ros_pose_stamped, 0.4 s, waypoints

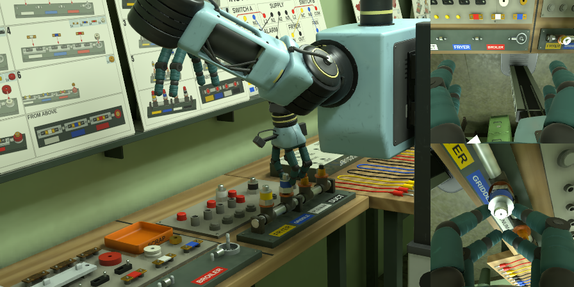R 348 -167 107, -6 -12 -99, 90 -43 0, 21, tips 18 -19 131, 19 18 131, -19 7 127, -19 -7 127. L 358 201 389, 0 0 -100, 0 -100 0, 112, tips 19 66 131, 19 -66 131, -19 -66 131, -19 66 131. Base. Camera -544 1279 597, 60 -77 -23, -79 -60 -5
right_pose: {position: {x: 0.3477, y: -0.1674, z: 0.1073}, orientation: {x: 0.842, y: 0.535, z: -0.059, w: 0.036}}
right_gripper: {position: 0.0208}
right_thumb: {thumb_x: 0.0176, thumb_y: -0.0192, thumb_z: 0.1309}
right_index: {index_x: 0.0186, index_y: 0.0178, index_z: 0.1306}
right_middle: {middle_x: -0.0186, middle_y: 0.0073, middle_z: 0.1267}
right_ring: {ring_x: -0.0186, ring_y: -0.0073, ring_z: 0.1267}
left_pose: {position: {x: 0.3583, y: 0.2007, z: 0.3887}, orientation: {x: -1.000, y: -0.001, z: 0.001, w: 0.000}}
left_gripper: {position: 0.1117}
left_thumb: {thumb_x: 0.0186, thumb_y: 0.0661, thumb_z: 0.1310}
left_index: {index_x: 0.0186, index_y: -0.0661, index_z: 0.1310}
left_middle: {middle_x: -0.0186, middle_y: -0.0661, middle_z: 0.1310}
left_ring: {ring_x: -0.0186, ring_y: 0.0662, ring_z: 0.1310}
base: {forward: 0.0000, left: 0.0000, turn_left: 0.000}

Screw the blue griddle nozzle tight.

right_pose: {position: {x: 0.3359, y: -0.1488, z: 0.1079}, orientation: {x: 0.994, y: 0.080, z: -0.069, w: 0.005}}
right_gripper: {position: 0.0055}
right_thumb: {thumb_x: 0.0179, thumb_y: -0.0072, thumb_z: 0.1270}
right_index: {index_x: 0.0206, index_y: 0.0044, index_z: 0.1257}
right_middle: {middle_x: -0.0186, middle_y: 0.0057, middle_z: 0.1265}
right_ring: {ring_x: -0.0186, ring_y: -0.0053, ring_z: 0.1261}
left_pose: {position: {x: 0.3587, y: 0.2015, z: 0.3885}, orientation: {x: -1.000, y: -0.001, z: 0.000, w: 0.000}}
base: {forward: 0.0001, left: 0.0001, turn_left: 0.001}
